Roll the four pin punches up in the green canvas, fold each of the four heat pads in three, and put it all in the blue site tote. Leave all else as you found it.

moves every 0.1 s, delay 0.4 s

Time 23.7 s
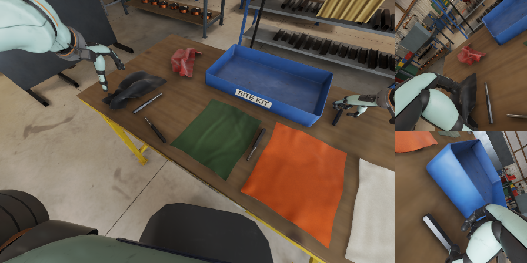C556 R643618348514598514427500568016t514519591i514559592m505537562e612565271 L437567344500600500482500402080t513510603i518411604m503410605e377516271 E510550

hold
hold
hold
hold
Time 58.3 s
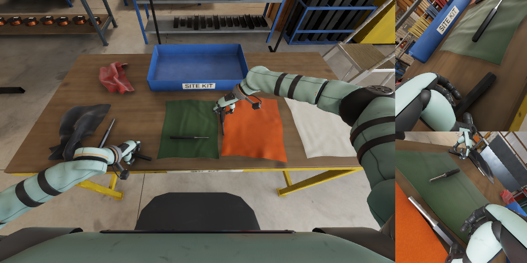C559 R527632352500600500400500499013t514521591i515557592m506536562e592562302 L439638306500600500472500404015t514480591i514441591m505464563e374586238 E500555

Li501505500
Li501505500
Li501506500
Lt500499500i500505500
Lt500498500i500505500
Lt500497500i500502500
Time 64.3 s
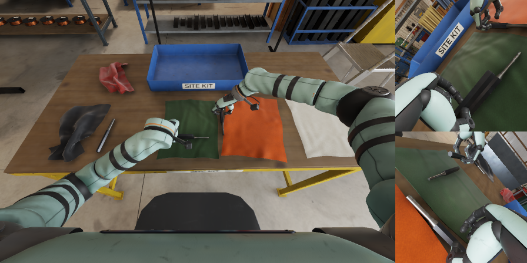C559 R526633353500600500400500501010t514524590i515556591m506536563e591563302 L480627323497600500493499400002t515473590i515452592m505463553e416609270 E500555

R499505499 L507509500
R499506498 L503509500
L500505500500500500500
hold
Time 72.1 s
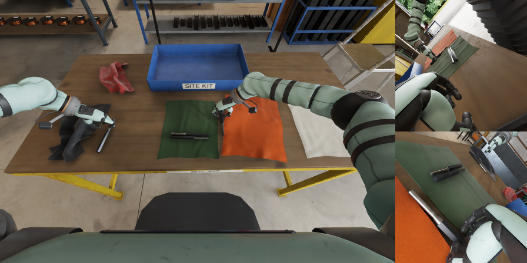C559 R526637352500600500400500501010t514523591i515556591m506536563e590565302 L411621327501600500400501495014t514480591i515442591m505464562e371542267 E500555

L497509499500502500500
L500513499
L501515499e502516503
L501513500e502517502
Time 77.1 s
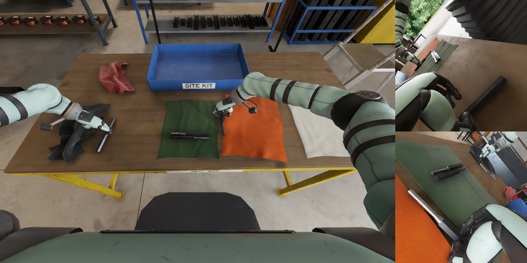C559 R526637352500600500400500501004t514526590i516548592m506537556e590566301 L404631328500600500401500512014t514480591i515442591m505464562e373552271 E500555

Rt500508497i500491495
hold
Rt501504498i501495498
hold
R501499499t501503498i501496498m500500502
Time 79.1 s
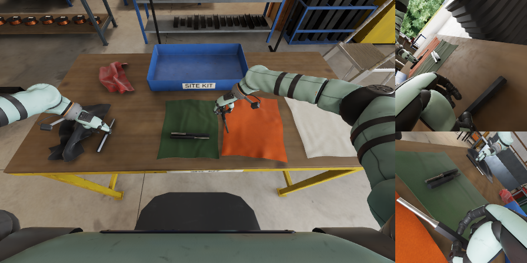C559 R526631352500600500400500501003t514526591i520546592m506537555e592562302 L404631328500600499401500512014t514480591i515442591m505464562e373552270 E500555

hold
hold
hold
R499497497500503500500
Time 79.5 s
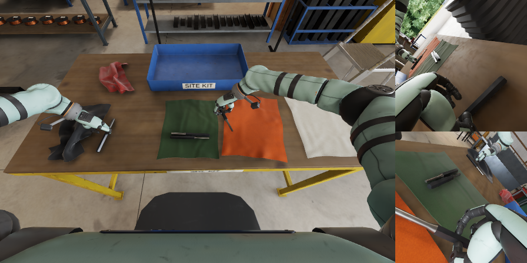C559 R526631352500600500400500501003t513526591i520546592m506538553e592562302 L404631328500600500401500512014t514480591i515442591m505464562e373552270 E500555

R497496496500507500500t503509496
R496496495500510500500 L501499499
R496496494500512500500t504508496 L501499498
R495495494500514500500 L501499498
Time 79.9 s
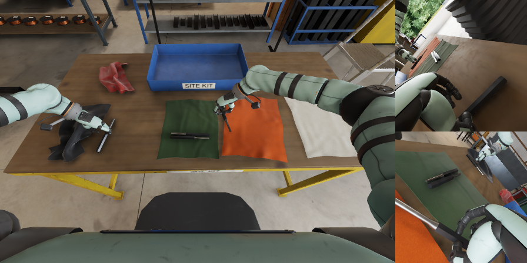C559 R526631352500600500400500501003t513526591i519546592m506538553e592562301 L404631328500600500401500512014t514480591i515442591m505464562e373552270 E500555

R495496494500514500500i497493496e501484502
R495496494500513500500 L501499499
R494496493500513500500 L501499498
R494497493500514500500 L501499498501500500500
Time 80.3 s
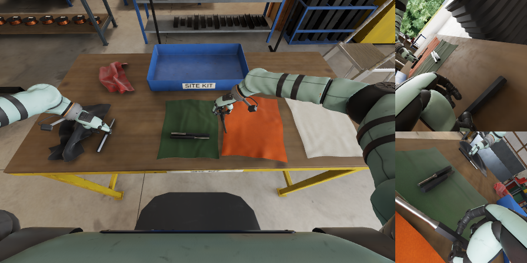C559 R524630351500600500401500515004t514526591i519546592m506538553e595559301 L404632327500600499401500512014t514480591i515442591m505464562e373552270 E500555

R495496494500514500500 L501499499
R495496493500513500500
R494497492500513500500t500508497i501494496
R494497493500513500500 L501499499
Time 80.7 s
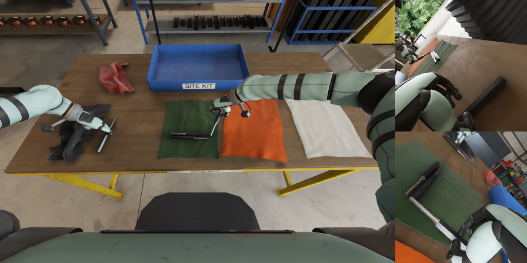C559 R521629349500600500407500536004t516526591i515546592m506538553e595551302 L404632327500600499401500512014t514480591i515442591m505464562e373553271 E500555

R494497494500514500500
R494498494500514500500
R494498493500514500500 L501499498
R494498493500514500500
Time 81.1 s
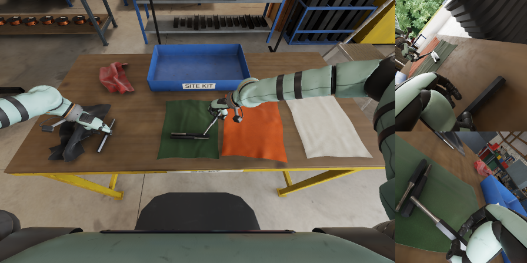C559 R519629346500600500416500554004t516526591i515546592m506538553e593545304 L404633327500600500401500512014t514480591i515442591m505464562e373553270 E500555

R493498493500515500500 L501499499
R493499493501516500500
R494499493501516500500 L501499499
R494498492500517500500
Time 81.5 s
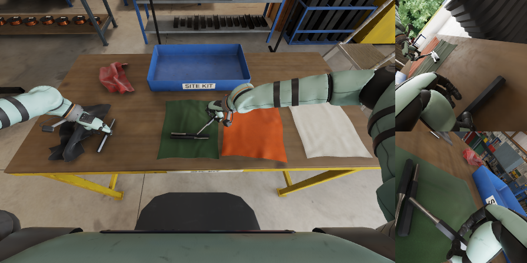C559 R516628344501600499429501571004t516526591i515547592m506538553e593550303 L404633327500600500401500512014t514480591i515442591m505464562e372553270 E500555

R493498492500518499500e486507505
R493499492501518499500e483507506 L501499499
R493499491501518499500e483508506
R493499491500518499500t499507497i501493496e482508505 L501499499
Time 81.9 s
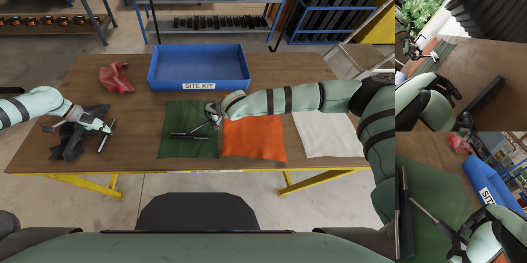C559 R513628341501600500448501585004t516526591i515547592m506538553e592556303 L404633327500600500401500512014t514480591i515442591m505464562e373553270 E500555

R493499492500517500500e480507505
R493499493500516500500 L501499499
R493500493500516499500
R492499493500515499500 L501499499
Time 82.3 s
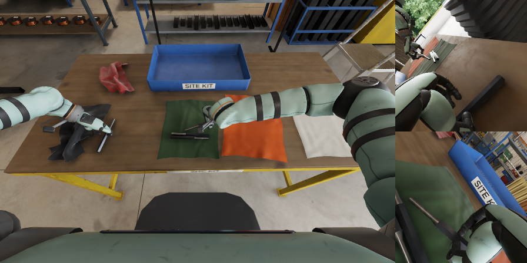C559 R509628338502600500474501596004t516526591i515547592m506538553e585559305 L404633327500600500401500512014t514480591i515442591m505464562e373553271 E500555

R492500493500513499500
R493500494500511499500 L501500499
R494500495501510499500 L501500499
R494501495501508500500 L501500499
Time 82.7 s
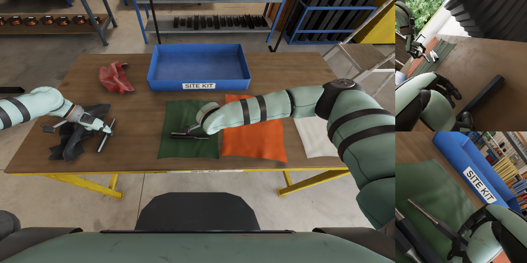C559 R506629335502600499499501600004t515526591i515547592m506538553e577563307 L404634327500600500401500512014t514480591i515442591m505464562e373553271 E500555

R493501495500506500500 L501500499
R494501497500504500500 L501501498
R495502498 L501501498
R497505498 L501503499
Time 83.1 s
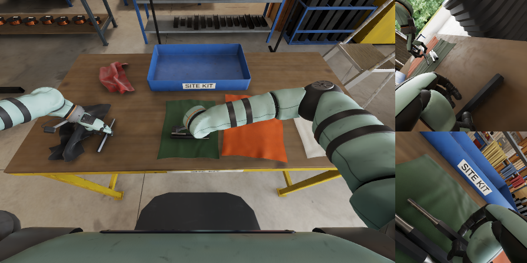C559 R502629333503600499518500598004t515526591i515547592m506538553e569565308 L404634327500600500401500512014t514480591i515442591m505464562e373554271 E500555

R498507499500500500500 L501505499
R500505499
L501499499
R501498499
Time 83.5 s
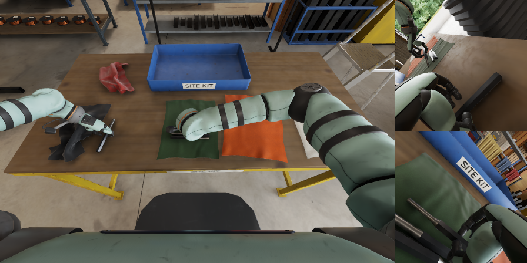C559 R499631332503600499524500597004t515526591i515547592m506538553e565566308 L404635327500600500401500512014t514480591i515442591m505464562e373554271 E500555

hold
hold
hold
hold
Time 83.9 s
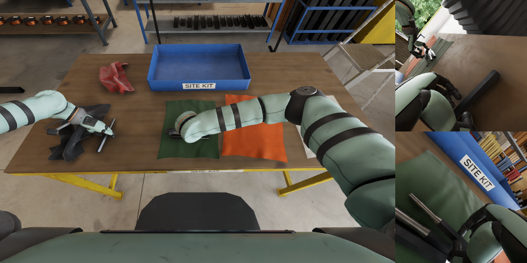C559 R499634332503600499524500597004t515526591i515547592m506538553e564568308 L404637327500600500401500512014t514480591i515442591m505464562e374556271 E500555

R500498499500498500500
R500498499500497500500
R501499499500495500500
R501499499500493500500
R500498500500492500500
R500498499500493500500
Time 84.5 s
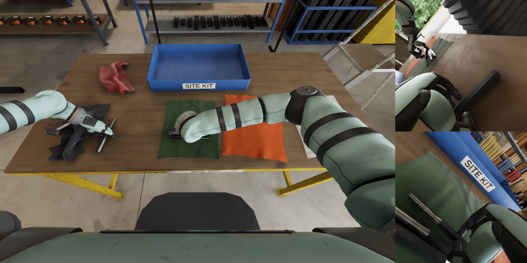C559 R498634332503600499522500598004t515526591i515547592m506538553e564568308 L404637327500600500401500512014t514480591i515442591m505464562e374556271 E500555

R500498499500494500500
R501499499500494500500t499507496i502492495
R501499500500496500500
R501499499500497500500
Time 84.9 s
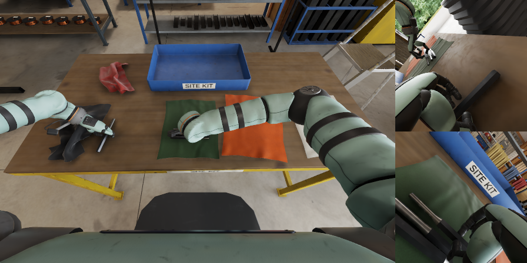C559 R498634332504600499512500599004t515526591i515547592m506538553e565568308 L404637327500600500401500512014t514480591i515442591m505464562e374556271 E500555

R501498499
hold
hold
hold
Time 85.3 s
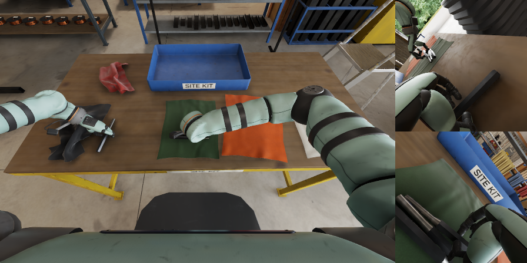C559 R498634332504600499504501600004t514526591i516547592m506538553e567567308 L404637327500600500401500512014t514480591i515442591m505464562e374556271 E500555

Rt500503499i500496498
Rt500500501i500499500
Rt500499500i500501500
Rt500498500i500502500
Rt500498499i500503499
Rt500495499i500508499m500499502
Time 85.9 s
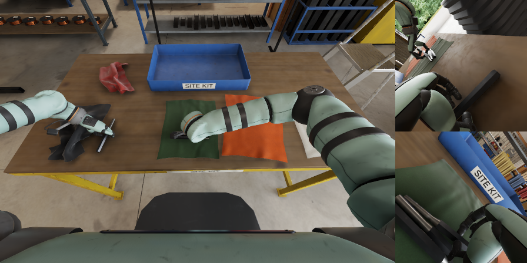C559 R498634332504600499503500600004t514526591i517547592m506538553e567567308 L404637327500600500401500512014t514480591i515442591m505464562e374556271 E500555

Ri499508500m500499505
R501499499t500499500i498506500
Rm500500505
Rm500500505
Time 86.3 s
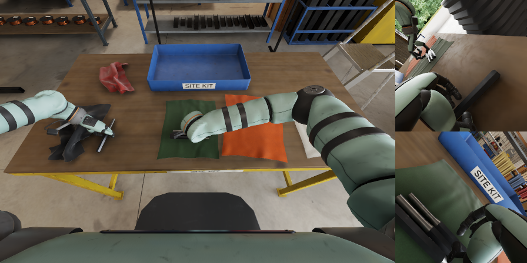C559 R498634332504600499503500600007t514524591i517548592m506538553e567567308 L404637327500600500401500512014t514480591i515442591m505464562e374556271 E500555

hold
hold
hold
hold
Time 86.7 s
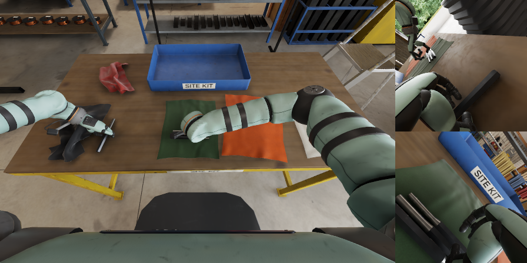C559 R498634332504600499503500600013t514521591i515556592m506537558e567567308 L404637327500600500401500512014t514480591i515442591m505464562e374556271 E500555

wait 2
R501487499
R503476499500500501500
R506471498500499501500m500500501
R511470496500498501500e514479503
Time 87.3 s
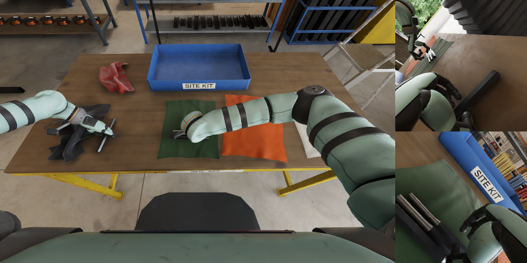C559 R498634332504600499503500600012t514522591i515556592m506537562e567567308 L404637327500600500401500512014t514480591i515442591m505464562e374556271 E500555

R521472493500496501500e525479500
R530477489500493501500e536483494
R534483486500491501500e541487489
R534488486500491502500e540489486
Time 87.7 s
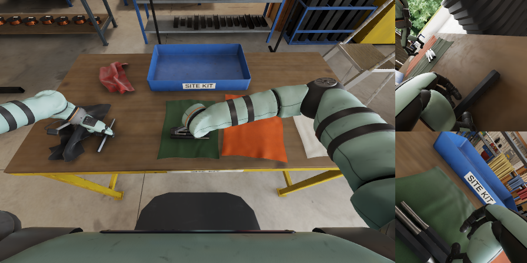C559 R500624332503600500502500600012t514522591i515556592m506537562e570563309 L404637327500600500401500512014t514480591i515442591m505464562e374556271 E500555

R529493488499493501500e535494486
R522497490499495500500e526496488
R512499494500497500500
R504499498
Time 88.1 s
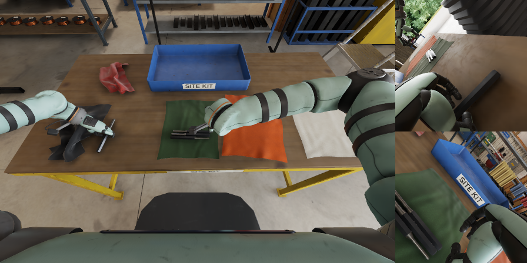C559 R512615327500600501491499600012t514522591i515556592m506537563e585555307 L404638327500600500401500512014t514480591i515442591m505464562e374556271 E500555

hold
hold
hold
L501499499
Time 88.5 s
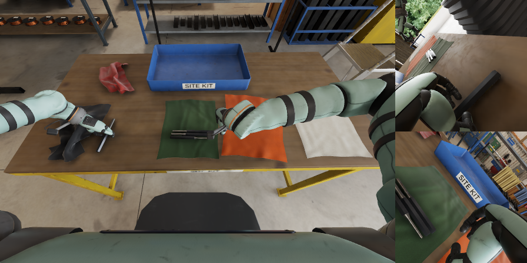C559 R519614324499600500484500599012t514522591i515556592m506537563e596553301 L404637327500600500401500512014t514480591i515442591m505464562e373556271 E500555

L501500499
L501500499
L501500499
hold
L501499499i499500501
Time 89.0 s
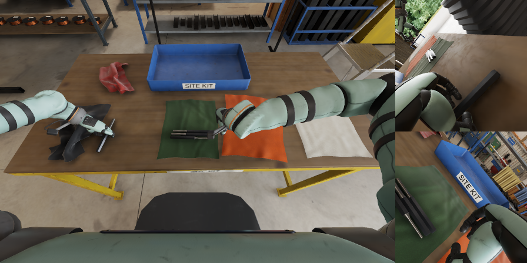C559 R519614324500600500484500599012t514522591i515556592m506537563e596552301 L404637327500600500401500512014t514480591i515442591m505464562e373556271 E500555

L501500499
Li499499501
hold
L501499500
hold
Li499498501
hold
